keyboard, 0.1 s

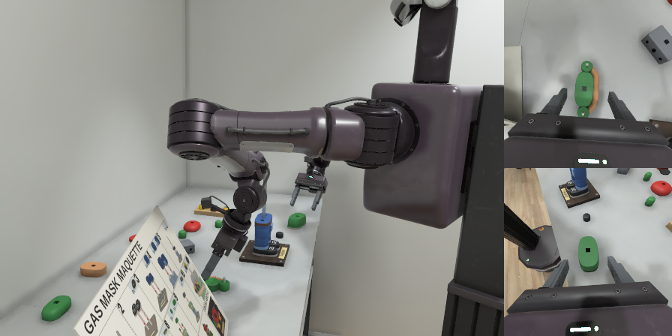R 203 468 1463, -36 71 -61, -86 0 51, 74. L -88 478 968, -45 89 7, 16 1 99, 78. Base. Camera 536, 1 22 97, 100 -3 0

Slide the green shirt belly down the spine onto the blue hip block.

R> f1
